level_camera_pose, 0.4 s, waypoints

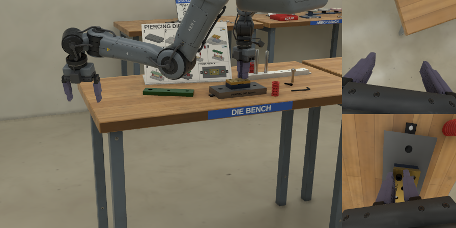R 311 491 1943, 1 100 0, 59 0 -81, 20. L -302 449 1494, 6 97 24, 98 -1 -19, 94. Base. Camera 566, 0 32 95, 100 1 0
R578623736501600500559500419020 L424612623506597524598499481094 B500500500

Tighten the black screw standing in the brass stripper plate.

R578623736500600501600500493020 L425612623
